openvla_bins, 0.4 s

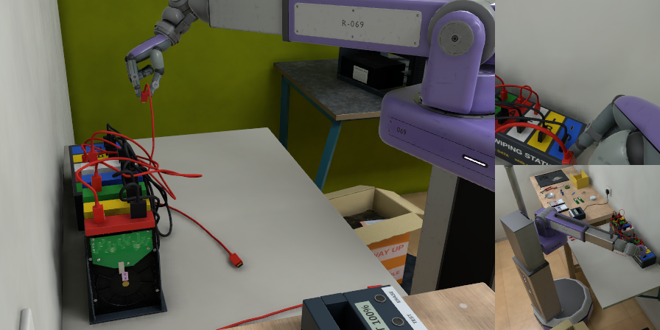R -232 -167 1293, 6 100 3, -95 6 -31, 0, tips 16 38 121, 17 63 122, 7 33 71, -8 29 65, -17 31 57. Base. Camera 604, 2 -90 -43

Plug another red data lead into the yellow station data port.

75 153 82 103 126 125 0 128 128 128 128 128 128 128 128 128 128 128 128 128 128 128 128 128 128
